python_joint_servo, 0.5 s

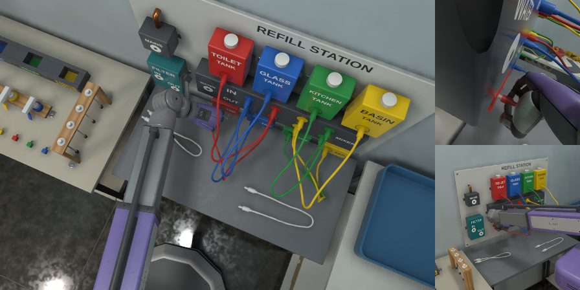R joints -5 78 195 -43 -74 121, 770 -69 879, 33 -6 -94, -16 -99 0, 0, tips 16 37 102, 19 59 104, 7 33 70, -8 28 64, -17 31 56. Torso joints 709. Base. Camera 377 -174 2017, 25 6 -97, 23 -97 -1
arm.servo_j([-0.082, 1.353, 0.195, -0.745, -1.288, 2.117])
arm.gripper.move(0.000)
arm.move_thumb(0.016, 0.037, 0.102)
arm.move_index(0.019, 0.059, 0.104)
arm.move_middle(0.007, 0.033, 0.070)
arm.move_ring(-0.008, 0.028, 0.064)
arm.move_little(-0.017, 0.031, 0.056)
torso.move(0.709)
base.move(0.000, 0.000, 0.000)

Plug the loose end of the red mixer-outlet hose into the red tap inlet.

arm.servo_j([-0.091, 1.344, 0.209, -0.794, -1.273, 2.270])
arm.move_thumb(0.021, 0.061, 0.085)
arm.move_index(0.025, 0.035, 0.083)
arm.move_ring(-0.008, 0.029, 0.063)
